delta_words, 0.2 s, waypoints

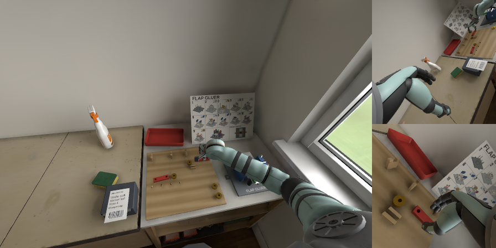R 115 634 457, 1 100 0, -16 0 99, 33, tips 13 16 104, 17 62 105, 4 63 105. L -468 278 60, 0 100 0, -14 0 -99, 64, tips 13 -1 104, 17 -78 106, 3 -77 105. Base. Head -22 36. Camera 1397, 3 66 75, 100 -4 0

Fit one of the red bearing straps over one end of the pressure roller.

R left 11 down 14 away 4 tipaway 0 open 1t500500500i500500500m500500500 L right 0t500500500m500500500 B500500500 E501500
